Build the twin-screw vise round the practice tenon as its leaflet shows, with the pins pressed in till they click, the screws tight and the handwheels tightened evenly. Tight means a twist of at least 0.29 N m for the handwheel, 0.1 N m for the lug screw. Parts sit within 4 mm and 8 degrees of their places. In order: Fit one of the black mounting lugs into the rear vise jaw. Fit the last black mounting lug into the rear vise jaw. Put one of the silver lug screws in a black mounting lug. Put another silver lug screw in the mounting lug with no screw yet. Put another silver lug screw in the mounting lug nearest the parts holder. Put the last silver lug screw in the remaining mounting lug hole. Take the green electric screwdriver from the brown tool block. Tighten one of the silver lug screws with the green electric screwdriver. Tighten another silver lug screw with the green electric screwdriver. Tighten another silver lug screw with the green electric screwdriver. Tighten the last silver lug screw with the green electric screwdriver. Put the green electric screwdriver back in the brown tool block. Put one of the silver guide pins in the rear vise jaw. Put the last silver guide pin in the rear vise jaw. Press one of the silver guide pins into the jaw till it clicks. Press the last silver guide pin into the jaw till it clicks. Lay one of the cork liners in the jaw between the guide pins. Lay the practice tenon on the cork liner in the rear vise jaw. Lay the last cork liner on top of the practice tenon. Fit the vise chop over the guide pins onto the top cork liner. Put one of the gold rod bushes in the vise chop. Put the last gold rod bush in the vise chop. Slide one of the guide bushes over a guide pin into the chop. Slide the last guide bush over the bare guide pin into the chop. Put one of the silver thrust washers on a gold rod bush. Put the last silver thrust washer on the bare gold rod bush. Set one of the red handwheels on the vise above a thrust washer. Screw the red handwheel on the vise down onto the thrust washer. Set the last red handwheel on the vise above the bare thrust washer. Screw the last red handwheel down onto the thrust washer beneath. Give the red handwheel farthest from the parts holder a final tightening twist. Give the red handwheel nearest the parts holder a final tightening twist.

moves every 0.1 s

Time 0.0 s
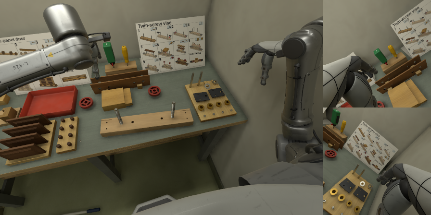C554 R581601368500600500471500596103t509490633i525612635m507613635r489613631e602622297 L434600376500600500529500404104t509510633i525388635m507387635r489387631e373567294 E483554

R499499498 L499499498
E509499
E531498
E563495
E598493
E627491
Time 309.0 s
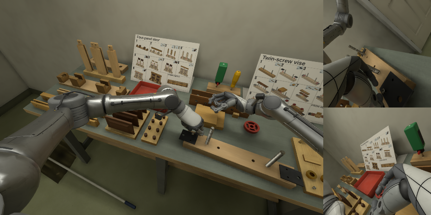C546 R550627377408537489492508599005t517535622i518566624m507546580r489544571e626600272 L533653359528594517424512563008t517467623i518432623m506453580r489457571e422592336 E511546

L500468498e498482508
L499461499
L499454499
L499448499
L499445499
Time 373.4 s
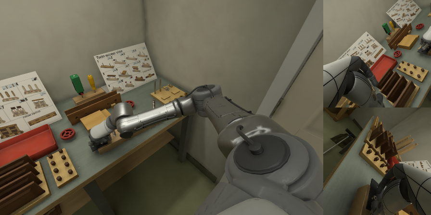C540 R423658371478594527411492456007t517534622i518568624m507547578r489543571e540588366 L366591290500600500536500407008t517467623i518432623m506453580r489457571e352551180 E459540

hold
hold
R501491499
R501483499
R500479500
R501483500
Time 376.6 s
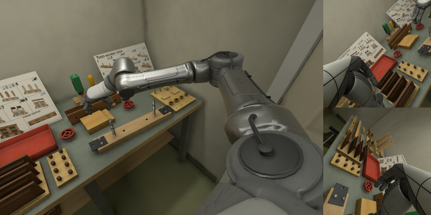C540 R429613381482595526405490471060t512513634i525590636m507590635r489590632e549560371 L366591290500600500536500407008t517467623i518432623m506453580r489457571e352551180 E459540

R527489541495520501500t500504500i500497500m500498500
R526488541496520501500t500499500i500499500m500499500
R526489541496520500500
R526489541496520500500m500501500
R526488540496519501500
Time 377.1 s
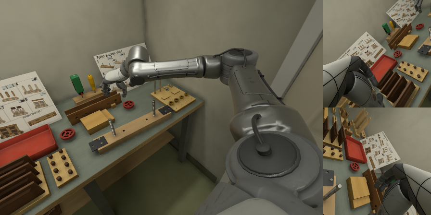C540 R443608404491597522401488511059t512513634i525588636m507589635r489590632e558557369 L366591290500600500536500407008t517467623i518432623m506453580r489457571e352551180 E459540

R527488541496519501500
R526488540496520500500
R526488540496520500500e500492501
R526488540496520500500
R526488540496519501500
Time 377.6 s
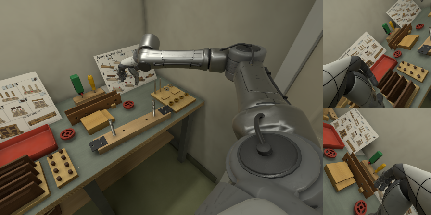C540 R457602425496599516411490545059t512513634i525588636m507589635r489590632e561554369 L366591290500600500536500407008t517467623i518432623m506453580r489457571e352551180 E459540

R526489540496519500500
R526488541496520500500
R526488541496520500500
R526487540496520500500
R526488540496520500500
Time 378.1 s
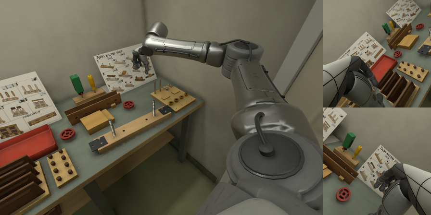C540 R470597446500600507432494573059t512513634i525588636m507589635r489590632e558552369 L366591290500600500536500407008t517467623i518432623m506453580r489457571e352551180 E459540

R525488539497519500500e479496504
R524489538497518500500e478495504
R521490533497517500500
R519491529497515500500
R516492524498512500500
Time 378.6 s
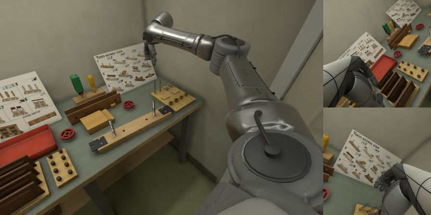C540 R481592464500600500457500590059t512513634i525588636m507589635r489590632e549550371 L366591290500600500536500407008t517467623i518432623m506453580r489457571e352551180 E459540

R513493519499509499500
R507496510500505499500
hold
hold
hold
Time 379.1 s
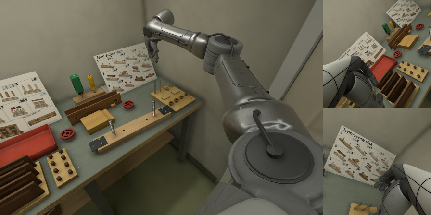C540 R484591468500600499463501593059t512513634i525588636m507589635r489590632e543549372 L366591290500600500536500407008t517467623i518432623m506453580r489457571e352551180 E459540

hold
hold
hold
R499499497
hold
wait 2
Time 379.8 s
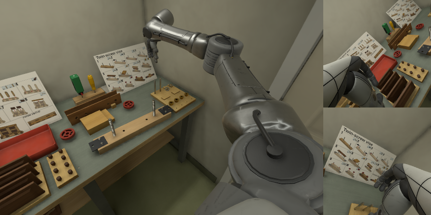C540 R483591468501600499462501593059t512513634i525588636m507589635r489590632e543549372 L366591290500600500536500407008t517467623i518432623m506453580r489457571e352551180 E459540

B501500502
B507503511
B517507526
B528513543
B536517558
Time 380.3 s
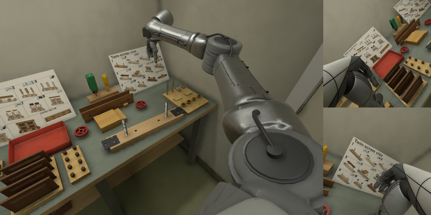C540 R482591468500600499462501593059t512513634i525588636m507589635r489590632e546549370 L365590290500600500536500407008t517467623i518432623m506453580r489457571e351552182 E459540

B542520567
B544521571
B542520568
B537517560
B529513547
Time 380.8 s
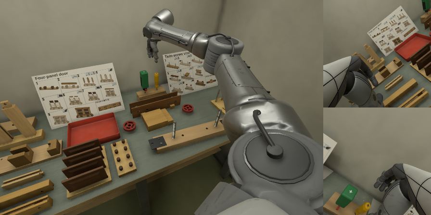C540 R484591468501600499462501593059t512513634i525588636m507589635r489590632e549549370 L366591290500600500536500407008t517467623i518432623m506453580r489457571e354551181 E459540

B519509531
hold
hold
hold
hold
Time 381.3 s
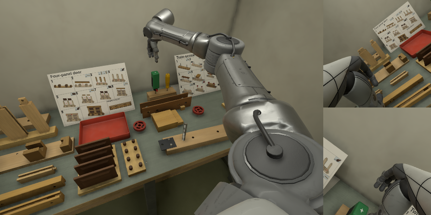C540 R484591468500600500462501593059t512513634i525588636m507589635r489590632e543549372 L366590290500600500536500407008t517467623i518432623m506453580r489457571e351551179 E459540

hold
hold
hold
hold
hold
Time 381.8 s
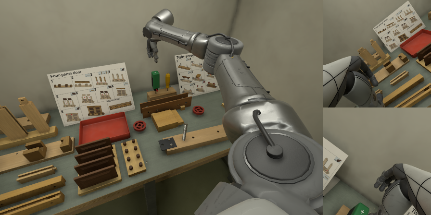C540 R484591468501600499462501593059t512513634i525588636m507589635r489590632e544549372 L366591290500600500536500407008t517467623i518432623m506453580r489457571e352551180 E459540

hold
R501505498
R501512497
R502519496
R503522496
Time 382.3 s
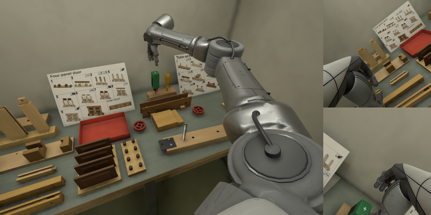C540 R484597468501600499462501593059t512513634i525588636m507589635r489590632e545551372 L366591290500600500536500407008t517467623i518432623m506453580r489457571e352551180 E459540

R503523496501500501500
R502520497
R501516498
R500511498
R500505498
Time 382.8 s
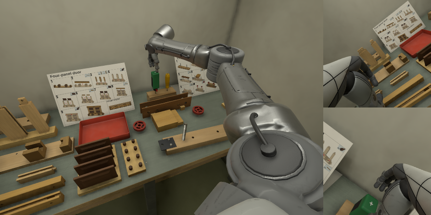C540 R485606467500600500462500593059t512513634i525588636m507589635r489590632e547556371 L366591290500600500536500407008t517467623i518432623m506453580r489457571e352551180 E459540

hold
hold
hold
hold
R500505499500502500500
R500512499500503500500
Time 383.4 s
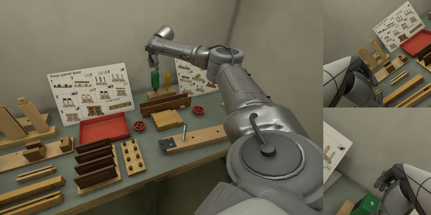C540 R484607467500600500464500593059t512513634i525588636m507589635r489590632e547557371 L366591290500600500536500407008t517467623i518432623m506453580r489457571e352551180 E459540

R500519499500503500500
R500522499500502500500
R500523498
R500522498
R501521498
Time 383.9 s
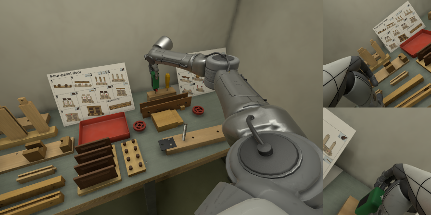C540 R484619467500600500466500594059t512513634i525588636m507589635r489590632e546563371 L366591290500600500536500407008t517467623i518432623m506453580r489457571e352551180 E459540

R500520498e492510500
R500517498e492508500
R500512498e493507500
R501506498e494504501
hold
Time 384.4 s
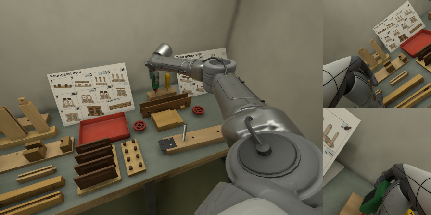C540 R484626467500600500466500594059t512513634i525588636m507589635r489590632e545566371 L366591290500600500536500407008t517467623i518432623m506453580r489457571e352551180 E459540

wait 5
R500498499
hold
hold
hold
Rt501504500i500497500m500497500r500497500
Rt501505500i500495500m500495500r500495500
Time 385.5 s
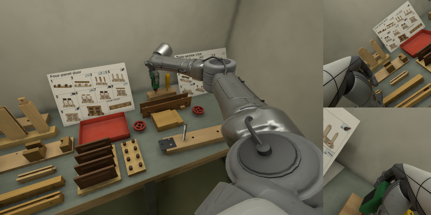C540 R484626467500600500466500594058t512513634i525588636m507589635r489589632e545566371 L366591290500600500536500407008t517467623i518432623m506453580r489457571e352551180 E459540

Rt501505500i500495500r500495500
Rt501504500i500495500m500495500r500495500
Rt501504500i500495500m500495500r500495500
Ri500494500m500495500r500495500
Rt501504500i500494500m500495500r500494500
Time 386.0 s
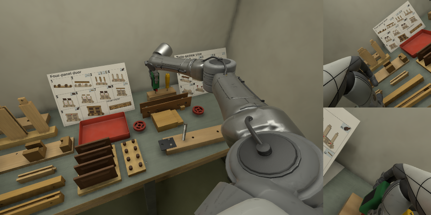C540 R484626467500600500466500594044t514520634i525580636m506581635r489582632e545566371 L366591290500600500536500407008t517467623i518432623m506453580r489457571e352551180 E459540

Ri500494500m500495500r500494500
Rt501504500i500499500m500495500r500494500
Rt500506499i500496499m500499500r500495500
Rt502520496i499489497m500497499r500497499
Rt503532491i498482495m500493497r500495498
Rt502525494i499486497m500494498
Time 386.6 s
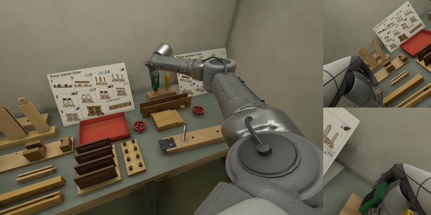C540 R484626467500600500466500594036t514523634i525575635m507577635r489575631e545566371 L366591290500600500536500407008t517467623i518432623m506453580r489457571e352551180 E459540

Rt502526493i499485496m500493498r500496499
Rt502525493
Rt502526493i498485496
Rt502527493i498484496m499492498
R501494498t502528493
R501485498t502529492i498483496
